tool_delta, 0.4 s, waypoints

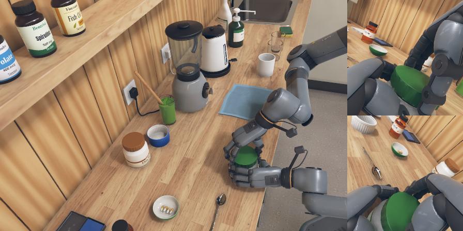R 155 730 611, -1 100 0, -99 -1 -15, 78, tips 13 3 124, 28 97 126, 6 97 125, -13 40 61. L 150 772 611, -47 39 79, 88 15 45, 87, tips 20 11 123, 28 -93 125, 6 -93 126, -16 -90 121. Camera 1721, -7 65 76, 99 11 0

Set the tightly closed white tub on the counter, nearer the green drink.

R499501501501499549485t509542494i499485502m500476497r500501497 L498500500501500500485t500457503i498524499m500526495r500507500
